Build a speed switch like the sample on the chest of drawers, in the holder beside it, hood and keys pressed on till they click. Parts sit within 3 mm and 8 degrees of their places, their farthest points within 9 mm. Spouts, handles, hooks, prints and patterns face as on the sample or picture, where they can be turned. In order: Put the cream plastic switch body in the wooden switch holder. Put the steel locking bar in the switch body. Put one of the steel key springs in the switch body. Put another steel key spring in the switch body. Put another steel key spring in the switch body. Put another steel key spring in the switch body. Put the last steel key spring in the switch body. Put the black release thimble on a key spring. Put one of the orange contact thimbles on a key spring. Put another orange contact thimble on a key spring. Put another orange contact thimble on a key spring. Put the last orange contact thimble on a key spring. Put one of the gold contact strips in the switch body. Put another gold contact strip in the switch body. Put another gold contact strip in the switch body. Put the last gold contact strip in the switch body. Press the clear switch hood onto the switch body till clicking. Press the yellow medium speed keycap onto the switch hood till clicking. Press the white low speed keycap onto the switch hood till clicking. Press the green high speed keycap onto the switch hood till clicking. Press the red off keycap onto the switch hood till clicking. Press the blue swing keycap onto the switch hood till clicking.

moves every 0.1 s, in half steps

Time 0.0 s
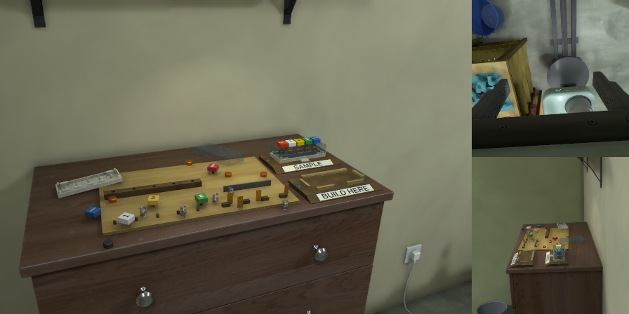C523 R609549231500600500593500537110e658536171

hold
B501500500
B505500500
B510500500
B515500500
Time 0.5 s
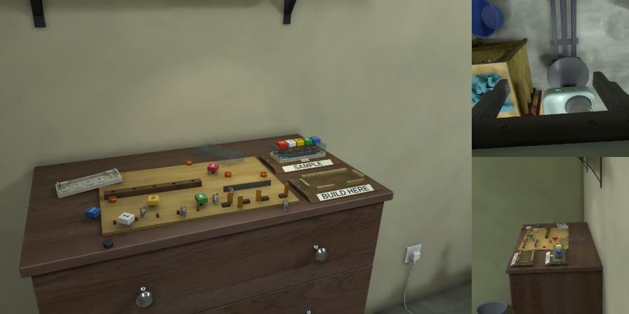C523 R608549233500600500593500537110e658536173

B519500500
B524500499
B528500499
B533500500
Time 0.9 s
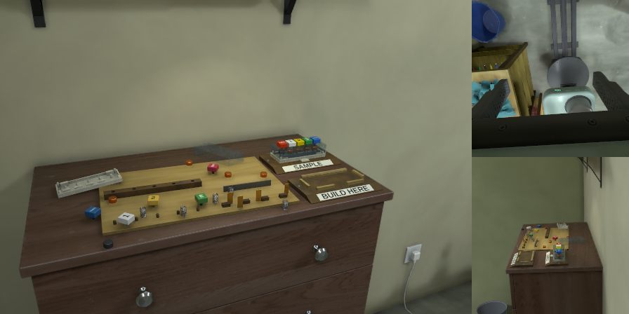C523 R605549243500600500593500537110e654536183

B537500500
B541500499
B545500499
B549500500
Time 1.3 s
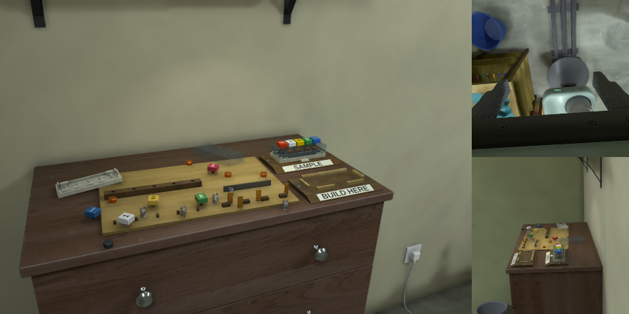C523 R598549260500600500593500536110e647536200

B552500500
B555500499
B558501499
B561501499
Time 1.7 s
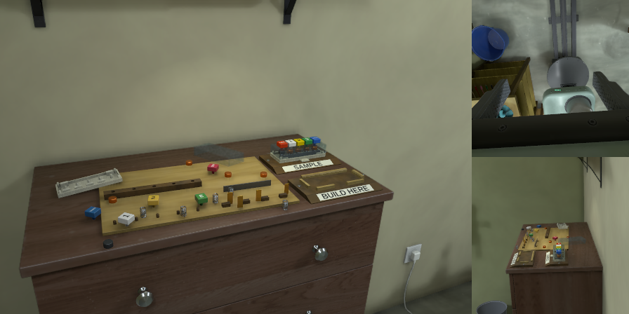C523 R589549283500600500593500536110e638536222

B564500499
B566500499
B568500499
B570501499
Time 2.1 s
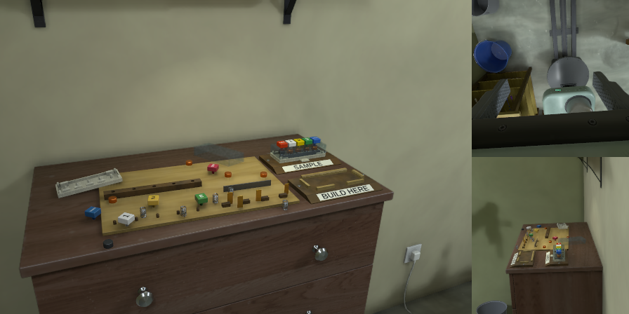C523 R579549310500600500593500536110e628536250

B571501499
B572500499
B573501499
B573501499
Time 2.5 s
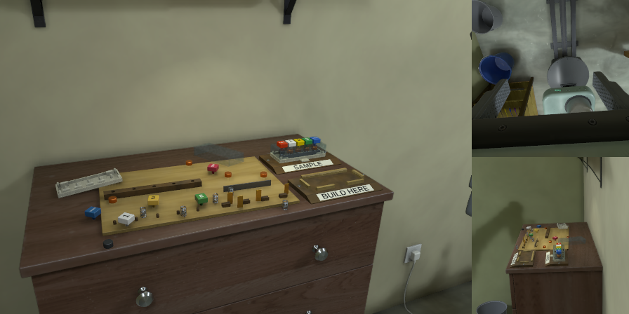C523 R567549340500600500593500536110e616536279

B573500499
B573501499
B573501499
B572501499
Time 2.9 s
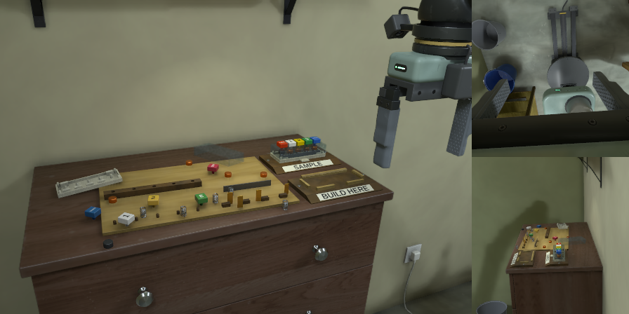C523 R555549371500600500593500535110e604536310

B571501499
B569501499
B567501499
B565501500
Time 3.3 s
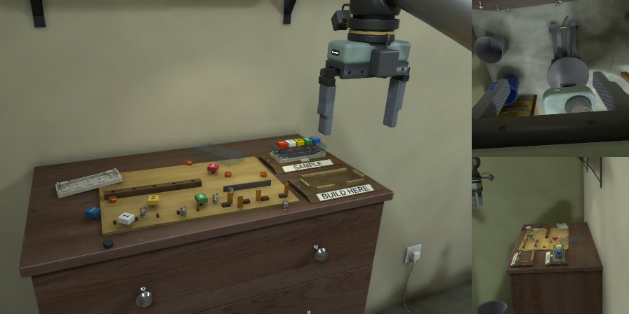C523 R544549400500600500594500535110e593536339

B564502500
B561501499
B558500499
B555501499
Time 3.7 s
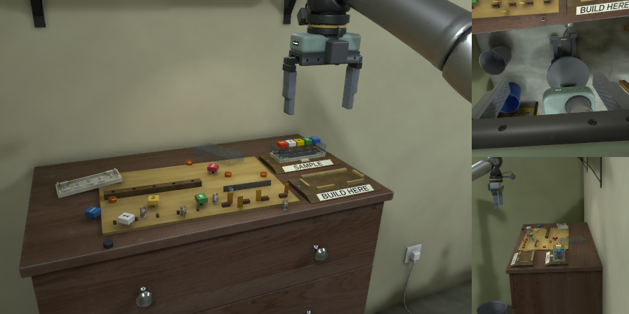C523 R535549426500600500594500535110e583536364

B552502499
B548501499
B544500500
B540501500
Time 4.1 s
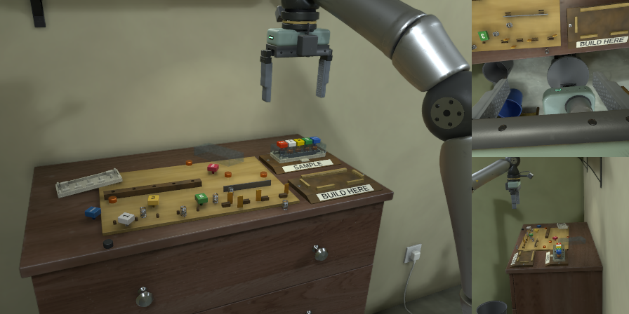C523 R527549446500600500594500535110e575536385

B536501499
B532501499
B528501500
B523500500
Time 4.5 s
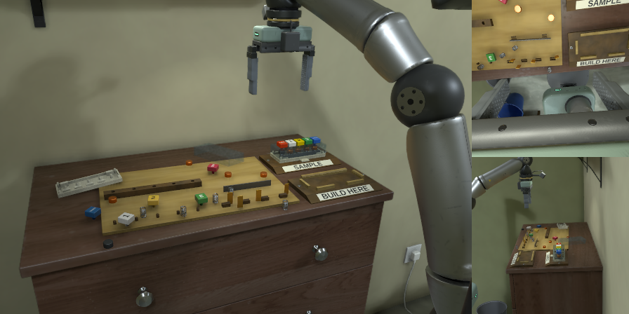C523 R521549459500600500594500535110e570536398

B518500500
B510500500
hold
hold
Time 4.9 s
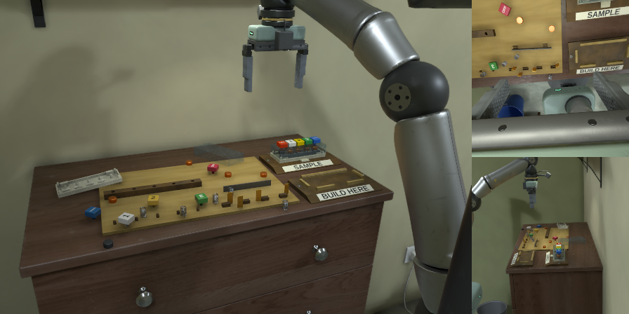C523 R520549464500600500594500535110e568536403

hold
hold
hold
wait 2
Re504492496
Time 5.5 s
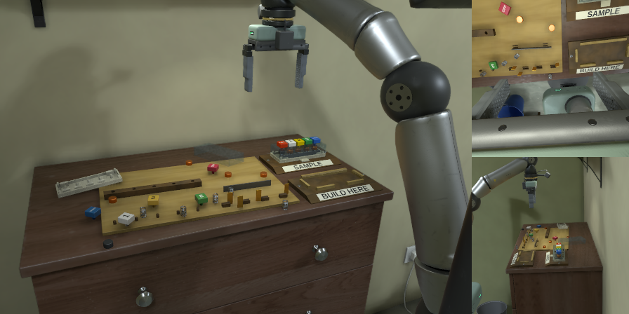C523 R520549464500600500594500535110e568536403

R500502500e507484493
Re507480491
Re507478491
Re507474489
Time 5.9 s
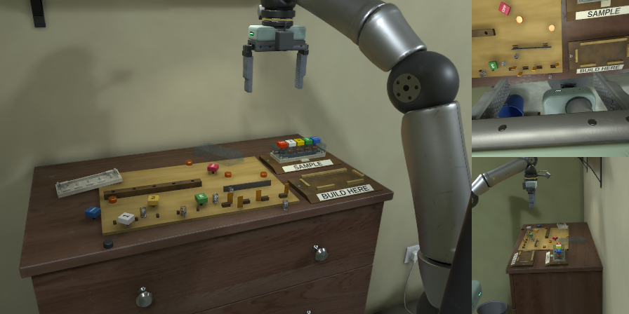C523 R520549464500600500594500535110e569532401

Re509470487
Re509466487
Re509464487
Re509460487
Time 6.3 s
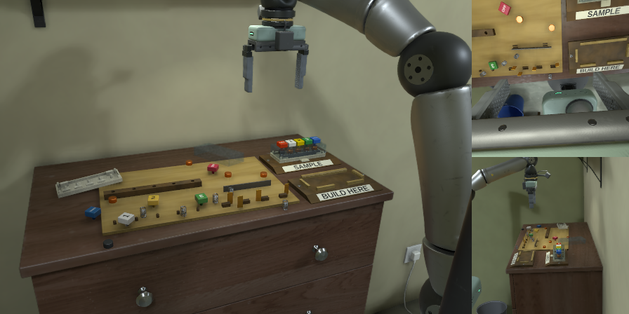C523 R520549464500600500594500535110e571525398

Re511458487
Re509456489
Re509456489
Re507456489
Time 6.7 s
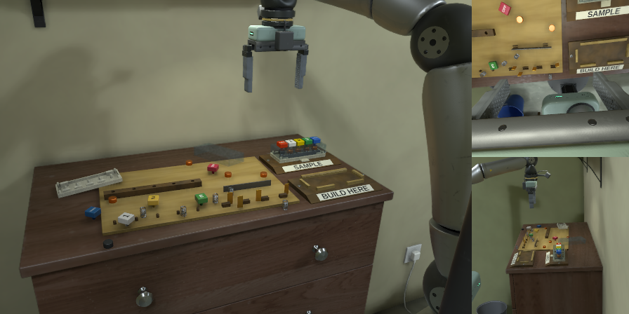C523 R520549464500600500594500535110e573515396

Re507456491
Re507456493
Re505456492
Re504458494
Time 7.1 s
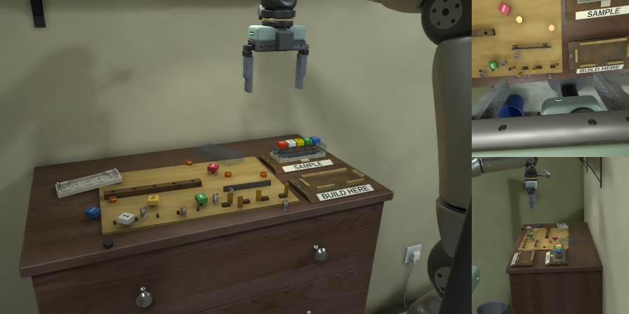C523 R520549464500600500594500535110e575506394

Re504458494
Re502458496
Re502458496
Re502460498
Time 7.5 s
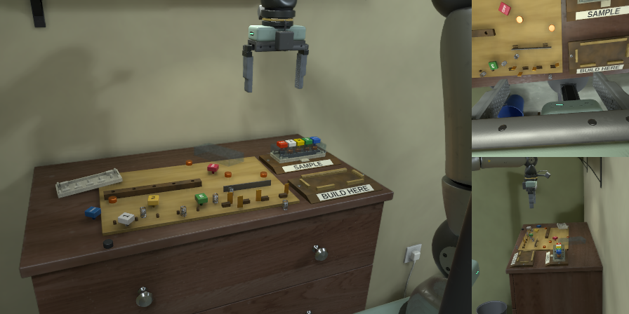C523 R520549464500600500594500535110e575496393

Re500460498
Re500460500
Re500460500
Re500460502
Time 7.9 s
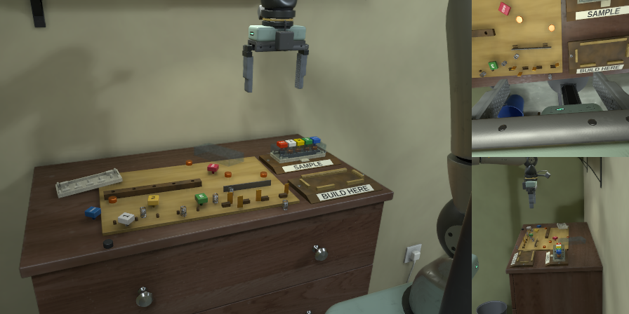C523 R520549464500600500594500535110e575487393

Re498460502
Re498462502
Re498470502
R500498500e500476502
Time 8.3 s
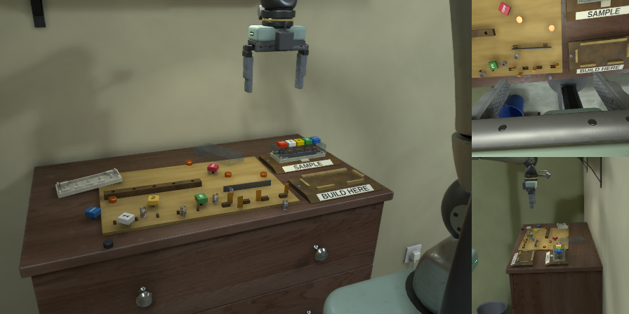C523 R520549464500600500594500535110e575479393

Re500480502
hold
Re498488502
R500498500
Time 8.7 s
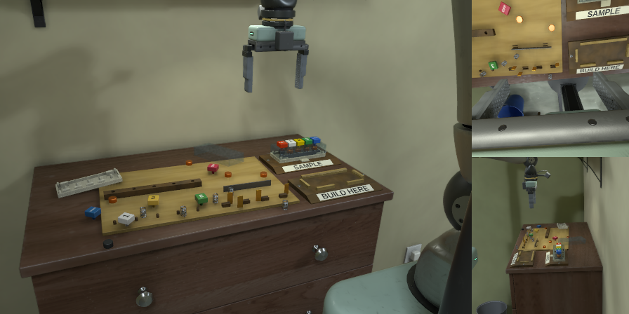C523 R520549464500600500594500535110e575476394

hold
hold
hold
R492498501500496500461
R478500502500488502500
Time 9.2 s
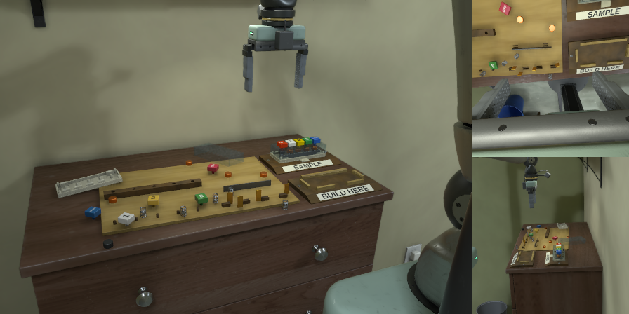C523 R519549464500600500593500536095e574476394

R448508504498474504500
R419518505498458506500
R395538507497446508500
R383556506499438512500
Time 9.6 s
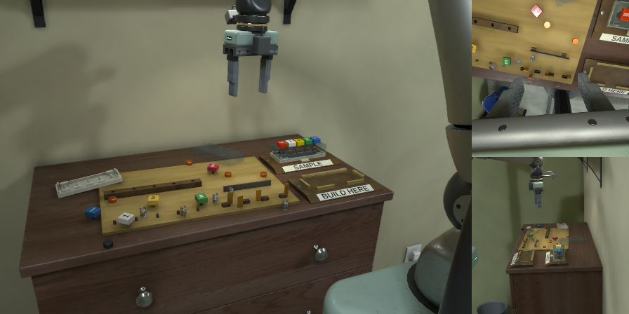C523 R503553465496600498579504562071e567479402

R377566508499436512500
R377568508501436512500
R377570508501438514500
R377570508503436514500
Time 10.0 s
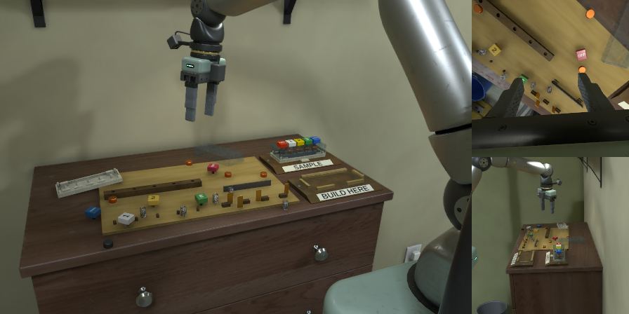C523 R476568467489599493540510591071e552491417

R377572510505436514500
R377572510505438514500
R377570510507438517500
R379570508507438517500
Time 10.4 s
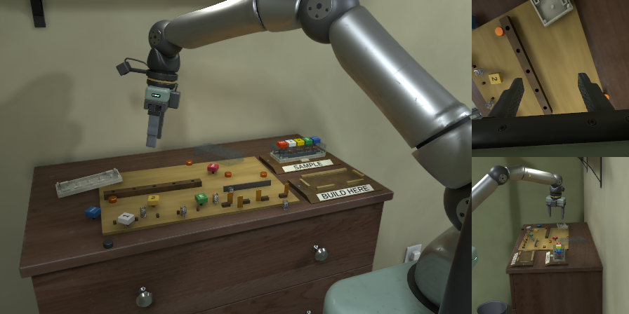C523 R448584468483598490491509599071e535511429

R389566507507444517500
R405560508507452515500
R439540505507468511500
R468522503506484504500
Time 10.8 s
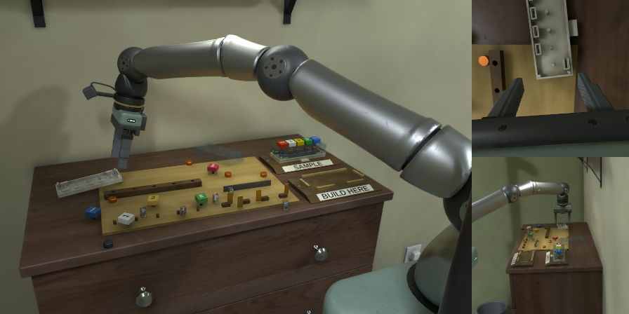C523 R429597469478597487457503590071e520535432

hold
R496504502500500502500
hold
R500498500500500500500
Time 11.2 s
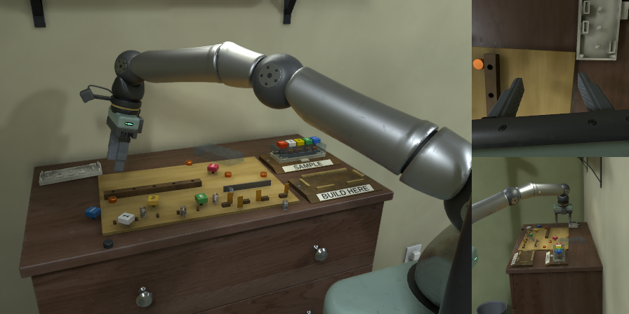C523 R427597470477596487455501589071e518538431

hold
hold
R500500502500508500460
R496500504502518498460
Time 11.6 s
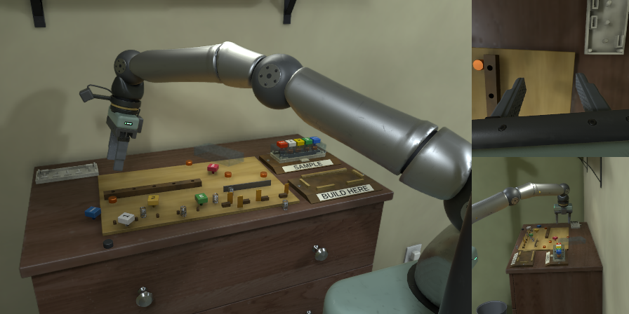C523 R427597470477596488457501590050e518538431

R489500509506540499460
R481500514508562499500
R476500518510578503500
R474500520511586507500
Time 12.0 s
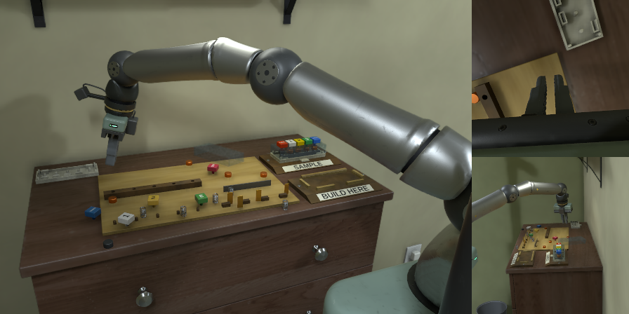C523 R423597473475597504498496600010e517534427

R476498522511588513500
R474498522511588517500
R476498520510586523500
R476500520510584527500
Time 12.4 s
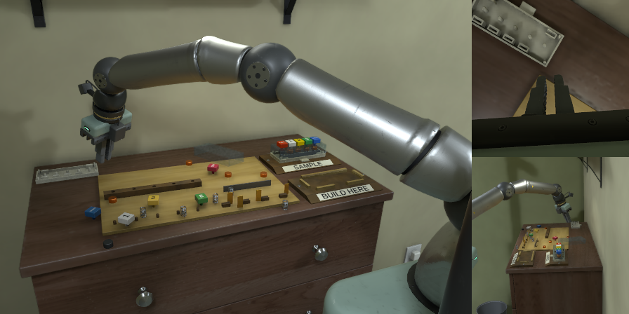C523 R418597477474592529561493579010e512532418

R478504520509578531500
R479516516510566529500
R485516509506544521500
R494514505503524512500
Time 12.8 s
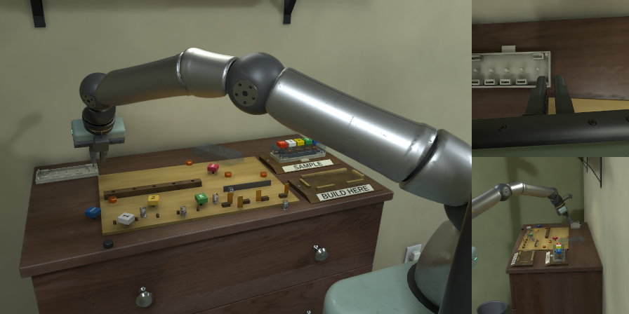C523 R413599481475585547591505541010e507535411

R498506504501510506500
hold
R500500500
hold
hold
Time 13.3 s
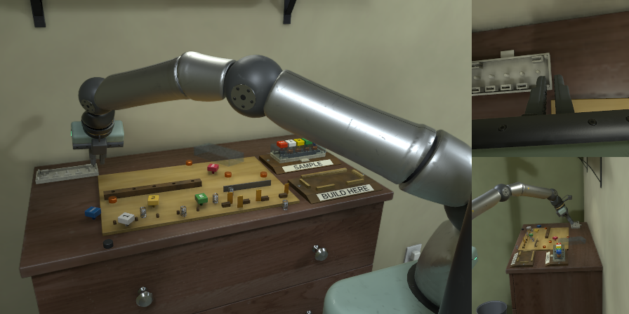C523 R413600481474584549593507537010e506536410

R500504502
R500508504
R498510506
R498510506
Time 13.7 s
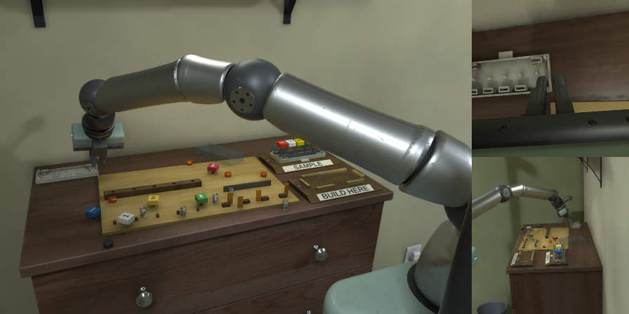C523 R413602482474584549593507537010e506537411

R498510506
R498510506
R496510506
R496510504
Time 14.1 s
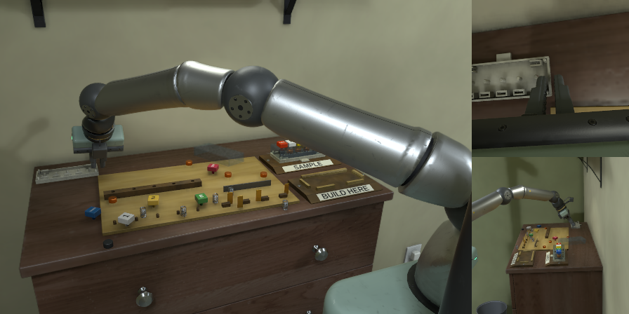C523 R412604484474584548593507537010e505540412

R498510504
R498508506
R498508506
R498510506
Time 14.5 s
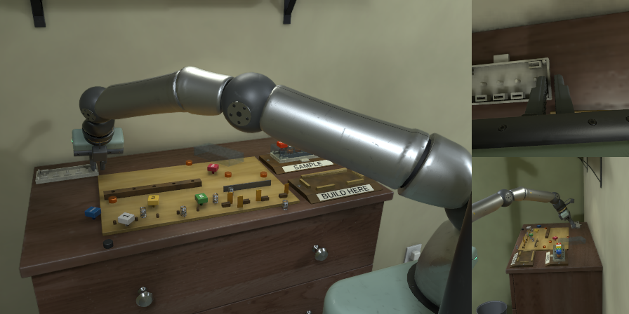C523 R411606485475584548593507537010e505543413

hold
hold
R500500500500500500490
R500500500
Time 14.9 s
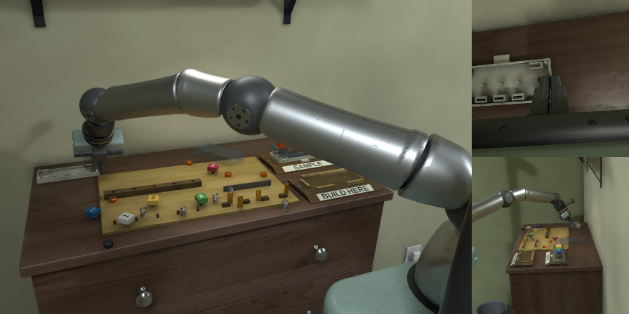C523 R411607485475584548593507537002e505545413

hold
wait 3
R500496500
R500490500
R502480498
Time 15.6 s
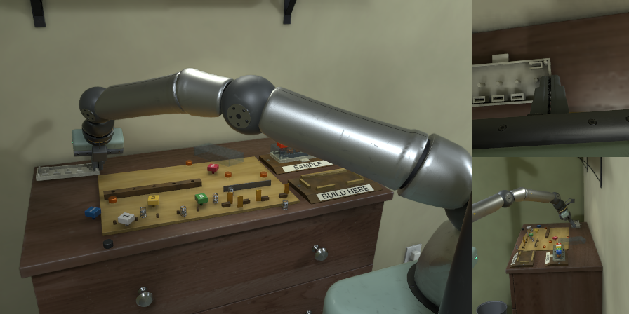C523 R411606485475584548593507537002e505544413

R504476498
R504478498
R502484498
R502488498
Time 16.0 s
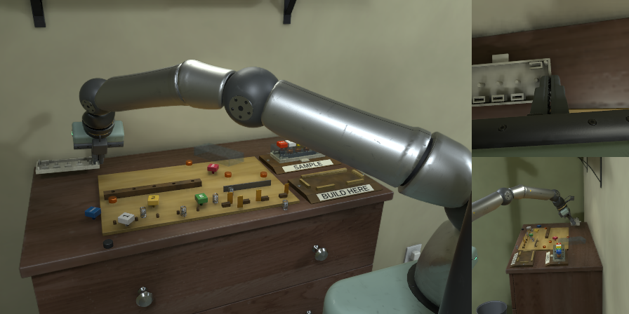C523 R412601485475584548593507537002e506541413

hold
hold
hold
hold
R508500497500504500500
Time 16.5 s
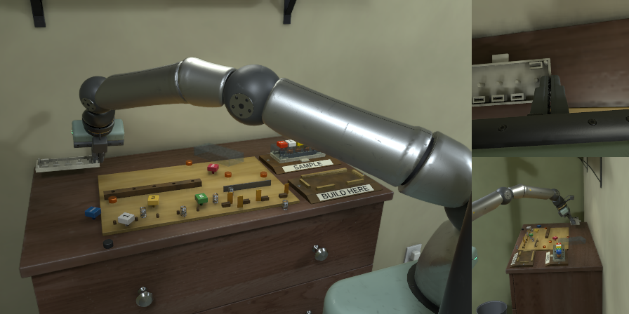C523 R412600484475584548593507537002e506540412

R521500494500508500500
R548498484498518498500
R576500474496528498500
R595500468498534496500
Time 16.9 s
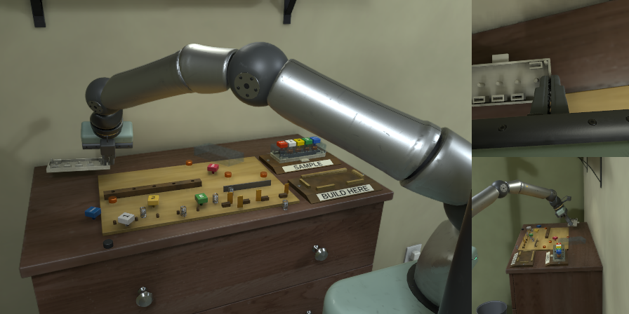C523 R423601481482585550597507524002e508528406

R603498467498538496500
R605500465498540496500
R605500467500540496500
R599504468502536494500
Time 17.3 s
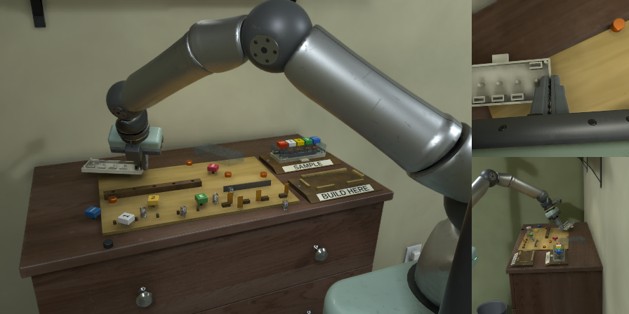C523 R446601474499585553600504495002e513513394

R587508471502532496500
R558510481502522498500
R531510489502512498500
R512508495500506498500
